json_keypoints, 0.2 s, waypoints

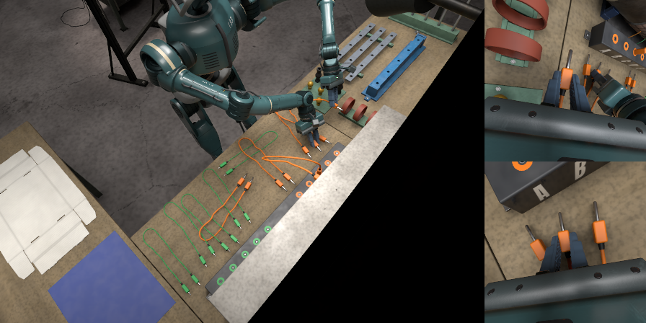R 525 91 15, 49 -14 -86, -28 -96 0, 15. L 491 252 98, 50 -37 -78, -2 -91 42, 15. Base. Camera 872 -577 1134, -40 31 -86, 72 68 -9
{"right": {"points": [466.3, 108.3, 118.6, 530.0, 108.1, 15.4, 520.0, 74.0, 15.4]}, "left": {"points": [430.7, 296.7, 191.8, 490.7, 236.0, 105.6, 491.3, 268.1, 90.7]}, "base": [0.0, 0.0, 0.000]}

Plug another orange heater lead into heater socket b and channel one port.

{"right": {"points": [467.3, 106.9, 124.9, 528.6, 100.2, 21.5, 523.0, 80.5, 21.4]}, "left": {"points": [431.0, 295.8, 191.1, 491.0, 242.4, 101.4, 491.2, 260.9, 92.8]}, "base": [0.7, -0.1, 0.000]}
